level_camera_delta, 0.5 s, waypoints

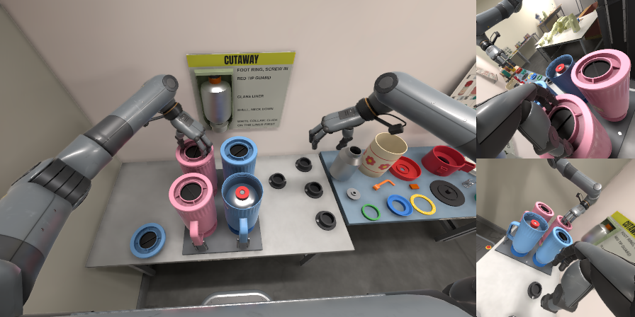R 287 490 435, 0 100 0, -99 0 15, 60, tips 17 8 124, 27 85 125, 6 85 125, -13 40 67. L -158 551 471, -3 100 1, -93 -3 36, 74, tips 17 0 123, 28 -90 125, 6 -90 125, -13 -40 66. Base. Camera 869, 0 79 61, 100 0 0

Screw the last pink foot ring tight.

R500501503500500500501t500500500i500500500m500500500r500500500 L501492501499466497498t500497500i500499500m500498500r500500500 B500500500
